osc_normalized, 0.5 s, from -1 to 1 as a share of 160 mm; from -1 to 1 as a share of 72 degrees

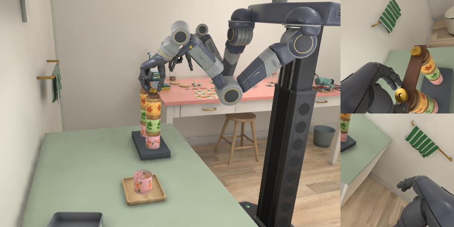R 307 -418 1058, 0 0 -100, 100 0 0, 96, tips 15 -12 123, 23 106 124, 6 106 125, -10 40 66, -22 39 60. L 581 54 1078, 0 1 -100, -72 70 1, 33, tips 15 -23 124, 24 -71 125, 6 -71 125, -10 -40 63, -21 -39 57. Base. Camera 838 1118 1344, -28 -91 -32, -96 28 3

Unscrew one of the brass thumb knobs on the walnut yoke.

[0.002, 0.000, -0.001, 0.000, 0.000, 0.000, -1.00, 0.000, 0.000, 0.000, 0.000, 0.000, 0.000, 0.000, 0.000, 0.000, 0.000, 0.000, 0.000, 0.000, 0.000, 0.000, 0.003, 0.002, -0.020, -0.001, -0.003, -0.706, 0.48, 0.001, 0.003, 0.000, 0.000, 0.045, 0.000, 0.002, 0.047, 0.000, 0.000, 0.000, 0.012, 0.001, -0.003, 0.007, 0.000, 0.000, 0.000]
